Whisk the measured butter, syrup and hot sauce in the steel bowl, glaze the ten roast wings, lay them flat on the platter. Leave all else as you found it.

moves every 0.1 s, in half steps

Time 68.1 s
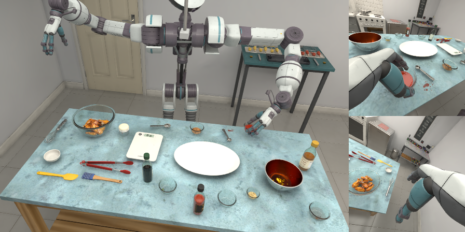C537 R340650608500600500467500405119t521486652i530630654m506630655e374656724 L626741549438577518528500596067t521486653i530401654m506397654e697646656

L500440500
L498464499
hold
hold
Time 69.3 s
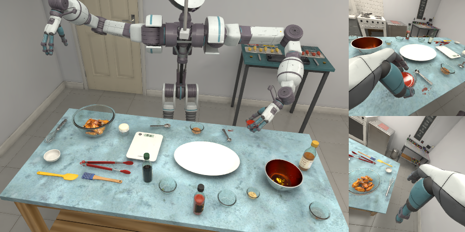C537 R340650608500600500467500405119t521486652i530630654m506630655e374656724 L628734545438576517527500596067t521487653i530401654m506398654e697643658

L535466414500492500500
L536464407501492498500
L537460401500492500500
L540460401498492499500
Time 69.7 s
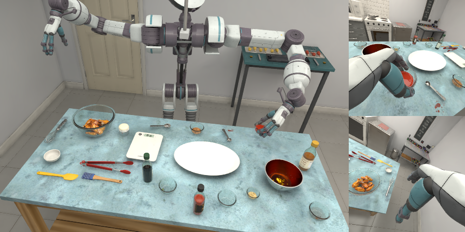C537 R340650608500600500467500405119t521486652i530630654m506630655e374656724 L635726526437576515522500598067t521487653i530401654m506398654e697648650

L542464402498490499500
L539468402499490497500
L540478401498490499500e489520428
L539488398498492499500
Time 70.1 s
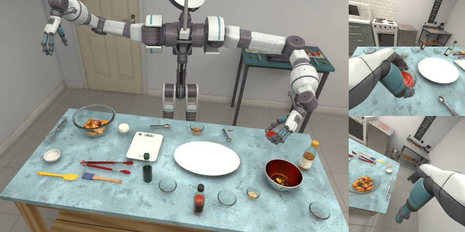C537 R340650608500600500467500405119t521486652i530630654m506630655e374656724 L643721507436576510516500599067t521487653i530401654m506398654e695653637

L541500394498490499500
L540512396501490498500
L542516397501490498500
L542516397498490499500
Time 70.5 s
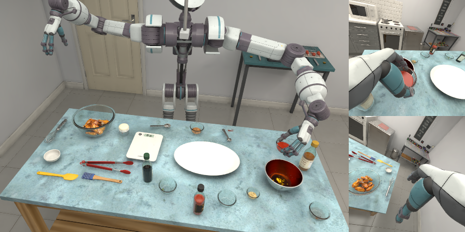C537 R340650608500600500467500405119t521486652i530630654m506630655e374656724 L652722485436576507510499599067t521487653i530401654m506398654e691659620

L539520398498490499500e462528410
L538520400498490496500e457524407
L534516406498492492500e456516414
L530518422498494483500
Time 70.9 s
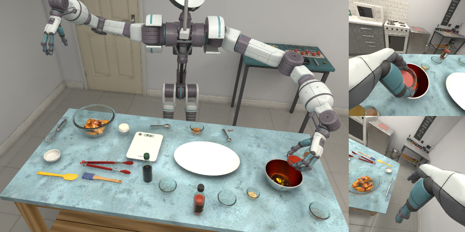C537 R340650608500600500467500405119t521486652i530630654m506630655e374656724 L659726466437578503505500600067t521487653i530401654m506398654e682664602

L517514447499494474500
L507506472498496464500
L501500491497498459500
L495502501498500457500
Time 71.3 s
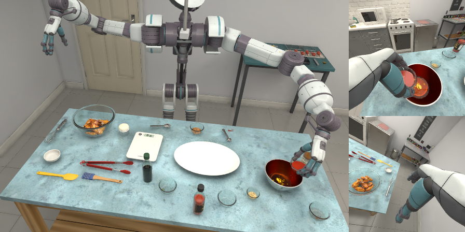C537 R340650608500600500467500405119t521486652i530630654m506630655e374656724 L662728460457590501502500600067t521487653i530401654m506398654e680661596

L492502502498500457500
L490502501498502457500e509460505
L488502500498502457500e504460500
L488504500499500458500
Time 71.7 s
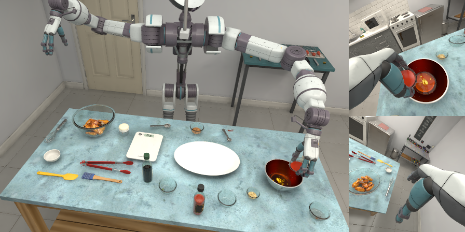C537 R340650608500600500467500405119t521486652i530630654m506630655e374656724 L661729460485599500503500600067t521487653i530401654m506398654e681654597

L487500502499500458500
L487502502499500458500
L485502503499502458500
L484500500499502458500
